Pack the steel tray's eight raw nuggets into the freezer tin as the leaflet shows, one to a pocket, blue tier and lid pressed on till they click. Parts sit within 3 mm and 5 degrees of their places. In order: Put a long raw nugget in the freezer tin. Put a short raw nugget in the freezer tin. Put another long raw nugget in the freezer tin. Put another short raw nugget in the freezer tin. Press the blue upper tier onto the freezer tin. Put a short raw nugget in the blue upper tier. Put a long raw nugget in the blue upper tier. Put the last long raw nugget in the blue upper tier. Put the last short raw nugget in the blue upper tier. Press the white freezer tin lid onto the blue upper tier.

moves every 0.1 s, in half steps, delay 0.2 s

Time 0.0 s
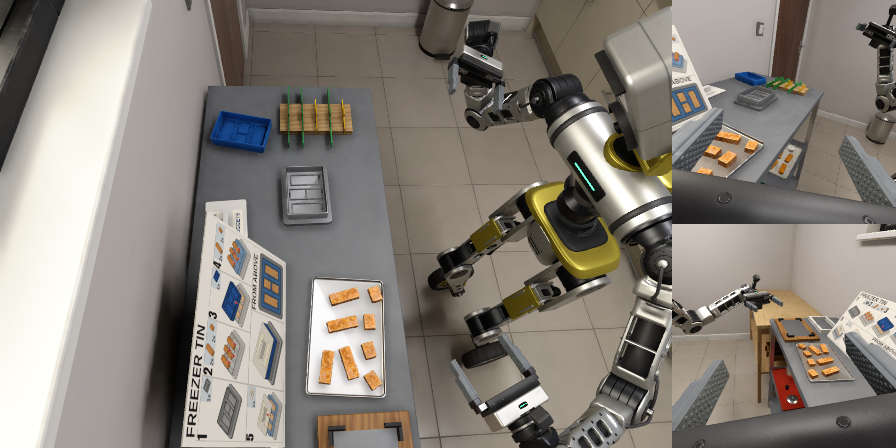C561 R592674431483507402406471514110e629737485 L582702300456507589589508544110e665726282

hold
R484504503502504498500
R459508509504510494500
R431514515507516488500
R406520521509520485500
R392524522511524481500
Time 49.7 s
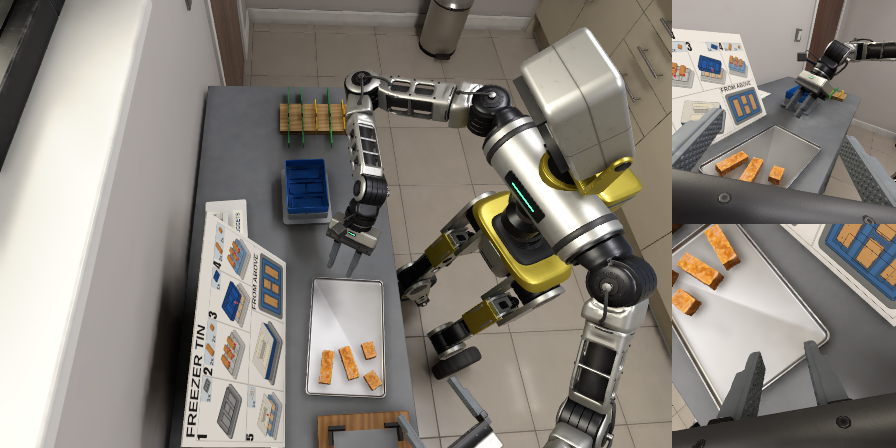C561 R520738350478583449409501542038e530691450 L555702278446507584584508554110e640726270

R532512426498464500500
R532512426498464500500
R532512426498464502500
R534512426498464502500
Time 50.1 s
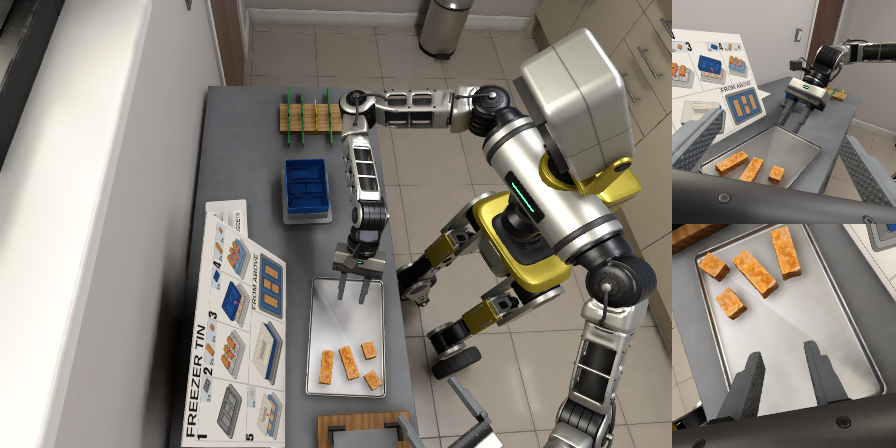C561 R527741333492583444401501515038e527693436 L555702278446507584584508554110e640726270

R534512428500464500500
R529512432500466500500
R522510446498472502500
R517506461498480502500
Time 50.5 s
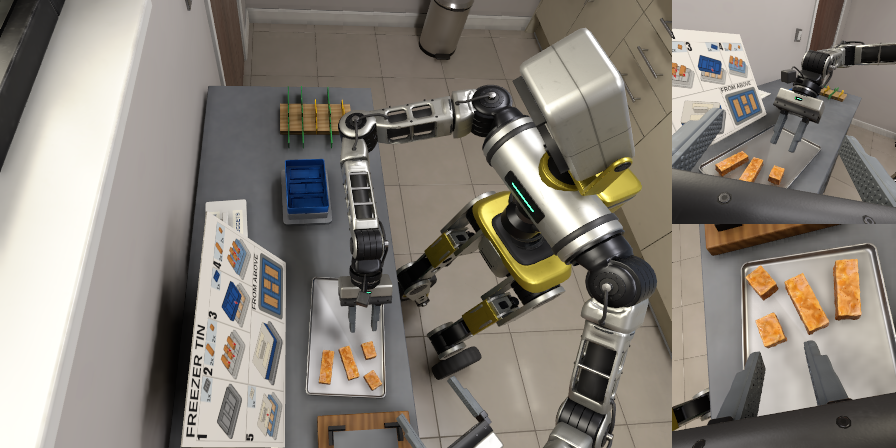C561 R535743317507582444401501488038e528695420 L555702278446507584584508554110e640726270

R509502481498490500500
hold
R500500500
hold
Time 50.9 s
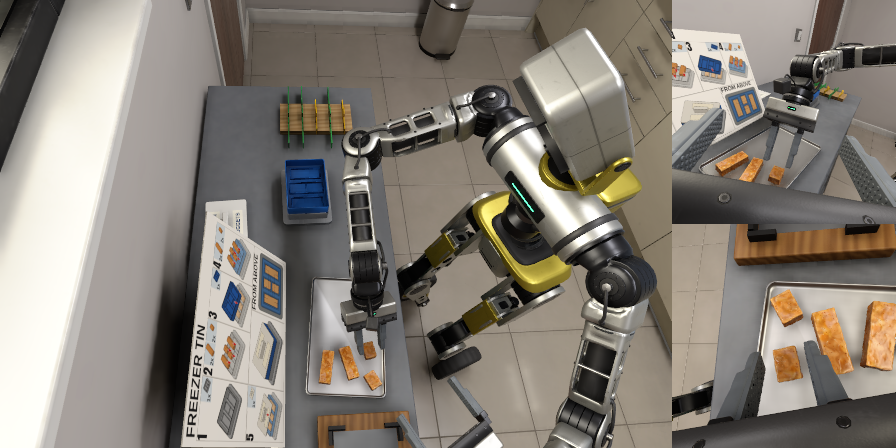C561 R538745308516582445404500472038e530697411 L555702278446507584584508554110e640726270

R500504500
R500524500
R500544500
R502540500502502500500
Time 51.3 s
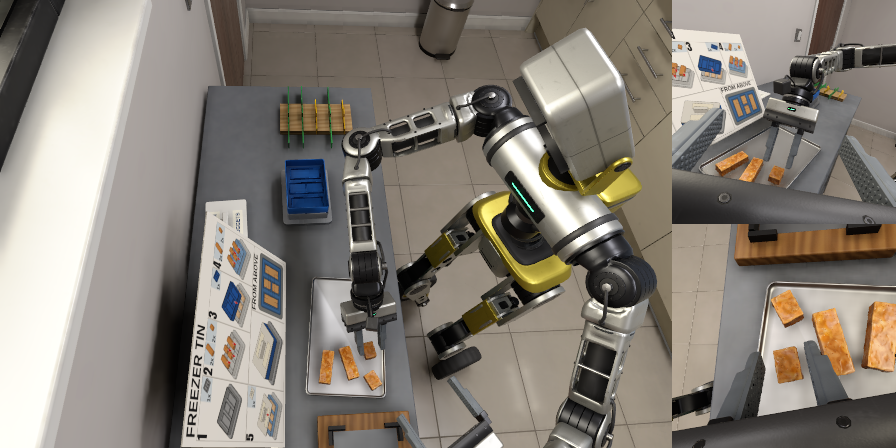C561 R538746308516582445404500472038e530697411 L555702278446507584584508554110e640726270

R500526502
R500512502
hold
R500500500
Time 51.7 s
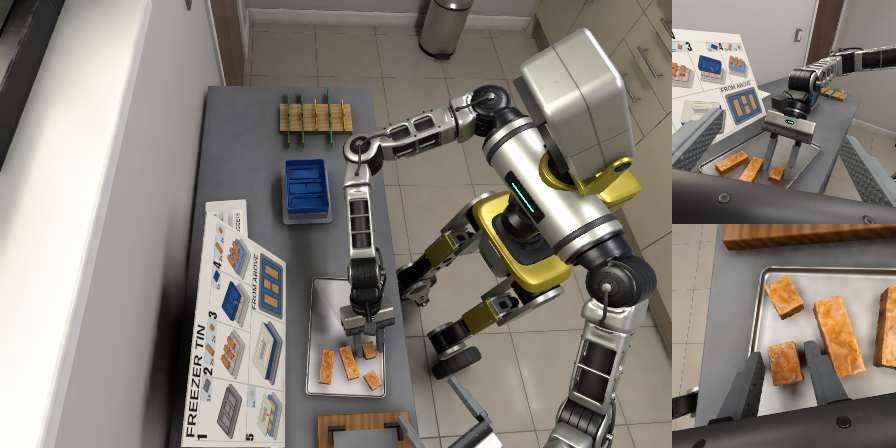C561 R539753308515582445404500473038e531701410 L555702278446507584584508554110e640726270

R498500500500500500462
hold
hold
hold
hold
